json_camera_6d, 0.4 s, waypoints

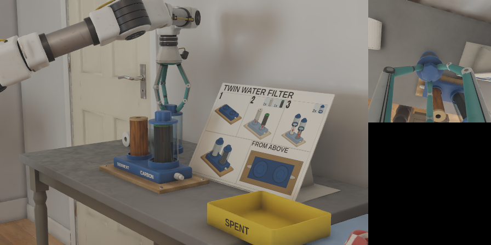R -48 -47 1892, 1 99 17, 34 15 -93, 40, tips 0 -26 198, 24 14 199, -22 14 198. Camera 444, -1 -99 -17
{"arm": {"position": [-0.048, -0.047, 1.892], "rotation": [0.942, -0.065, 0.330, 0.336, 0.154, -0.929], "gripper": 0.040, "thumb": [0.000, -0.026, 0.198], "index": [0.024, 0.014, 0.199], "middle": [-0.022, 0.014, 0.198]}}

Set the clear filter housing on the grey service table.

{"arm": {"position": [-0.048, -0.038, 1.894], "rotation": [0.943, -0.063, 0.327, 0.333, 0.153, -0.930], "gripper": 0.026, "thumb": [0.001, 0.003, 0.188], "index": [-0.018, -0.009, 0.179], "middle": [0.016, -0.008, 0.181]}}
